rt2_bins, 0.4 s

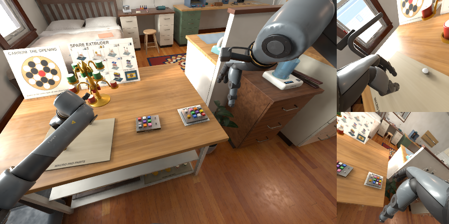R 493 -154 1141, 0 0 -100, 100 0 0, 96, tips 17 -13 122, 29 106 123, 6 107 125, -18 107 121. L 492 480 883, 1 0 -100, -6 -100 0, 9, tips 17 -29 124, 25 -64 125, 6 -44 75, -13 -40 67. Camera 131 6 1405, 69 5 -72, 7 -100 0

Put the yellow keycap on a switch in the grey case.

0 128 128 128 128 128 128 0 128 128 128 128 128 128 128 128 128 128 128 128 103 190 119 133 129 183 230 128 128 128 128 128 128 128 128 128 128 128 128
